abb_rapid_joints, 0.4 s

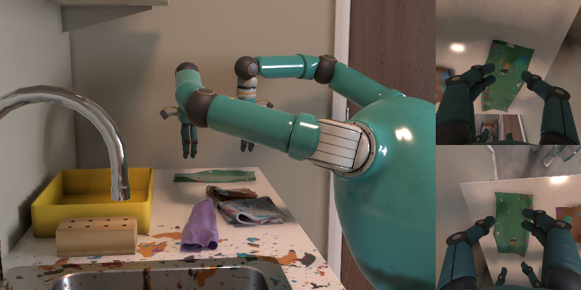R joints 136 44 -85 88 110 -93 -61, 503 -22 108, 5 -6 -100, -68 73 -8, 45, tips 0 -32 146, 12 31 146, -12 30 146. L joints 121 46 -70 64 -84 96 8, 631 106 93, 8 -7 -99, 78 -62 11, 44, tips 0 31 145, 12 -30 146, -12 -30 147. Torso joints 394. Base. Camera -451 1310 412, 61 -77 -18, -78 -62 -1
T_ROB_R: MoveAbsJ [136.2,44.0,-85.4,87.6,110.4,-92.6,-60.7], vmax, fine, tool0;
T_ROB_R: g_MoveTo 45.2;
T_ROB_R: Set_thumb [0.0,-31.8,145.6];
T_ROB_R: Set_index [11.5,30.7,146.4];
T_ROB_R: Set_middle [-11.5,30.4,146.4];
T_ROB_L: MoveAbsJ [120.9,46.0,-70.1,64.4,-83.9,96.2,8.1], vmax, fine, tool0;
T_ROB_L: g_MoveTo 43.9;
T_ROB_L: Set_thumb [0.0,30.9,145.4];
T_ROB_L: Set_index [11.5,-30.4,146.4];
T_ROB_L: Set_middle [-11.5,-29.8,146.6];
Set_torso [394.4];
Set_base [0.0,0.0,0.0];

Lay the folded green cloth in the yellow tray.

T_ROB_R: MoveAbsJ [136.4,48.3,-83.1,89.9,113.1,-94.1,-61.5], vmax, fine, tool0;
T_ROB_R: g_MoveTo 45.0;
T_ROB_R: Set_thumb [0.0,-31.9,145.5];
T_ROB_R: Set_index [11.5,30.8,146.3];
T_ROB_R: Set_middle [-11.5,30.5,146.3];
T_ROB_L: MoveAbsJ [121.8,44.8,-71.2,65.3,-84.1,97.2,24.4], vmax, fine, tool0;
T_ROB_L: g_MoveTo 43.8;
T_ROB_L: Set_thumb [0.0,30.7,145.4];
T_ROB_L: Set_index [11.5,-30.1,146.3];
T_ROB_L: Set_middle [-11.5,-29.6,146.6];
